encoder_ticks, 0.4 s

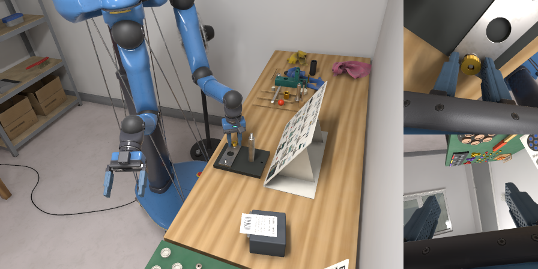R joints 63 -6 131 -8 -61 7, 279 -656 1039, 31 -85 -42, 94 34 0, 94. L joints -43 19 84 0 -104 162, 425 -105 828, 0 1 -100, -88 -48 0, 34. Torso joints 680. Base. Camera 802 -1102 1717, -37 70 -61, 91 40 -10
2760,1985,3539,1961,1355,2128,94,1558,2266,3008,2045,868,3888,34,680,0,0,2048

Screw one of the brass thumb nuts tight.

2759,1985,3539,1960,1355,2128,94,1558,2266,3006,2045,869,3873,0,680,0,0,2048
